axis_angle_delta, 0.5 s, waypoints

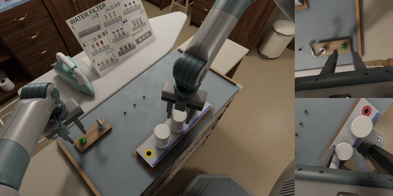R 460 -4 128, 0 0 -100, -90 -43 0, 58. L 687 305 101, 0 0 -100, 0 100 0, 43. Base. Camera 304 285 738, 41 -37 -83, -70 -71 -3

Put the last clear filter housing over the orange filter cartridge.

right position: 0.2 0.0 0.0; rotation: -0.04 0.04 -1.00 1.5; gripper: 7.3
left position: 0.0 0.0 0.0
base: 0.0 0.0 0.0
